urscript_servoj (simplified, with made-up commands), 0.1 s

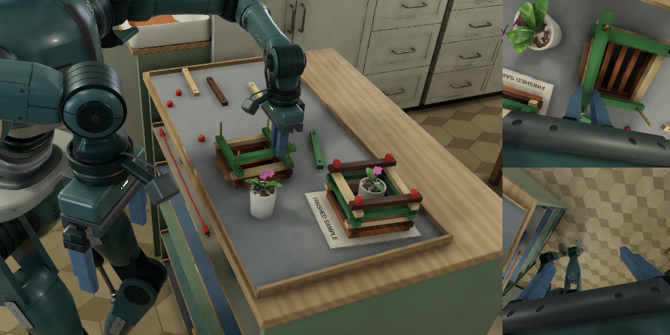R joints -14 129 20 117 -54 76 -145, 367 -311 290, 0 0 -100, 0 -100 0, 110. L joints 74 53 -82 108 -101 89 95, 437 232 99, 0 1 -100, -64 76 1, 15. Torso joints 435. Base. Camera 651 -709 781, -22 76 -61, 95 31 5
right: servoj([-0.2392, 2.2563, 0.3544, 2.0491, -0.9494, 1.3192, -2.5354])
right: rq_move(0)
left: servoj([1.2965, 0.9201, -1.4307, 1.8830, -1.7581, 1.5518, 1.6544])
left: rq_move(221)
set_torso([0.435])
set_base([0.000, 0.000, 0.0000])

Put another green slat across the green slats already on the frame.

left: servoj([1.2640, 0.9173, -1.4443, 1.8728, -1.7898, 1.5167, 1.6511])
left: rq_move(255)
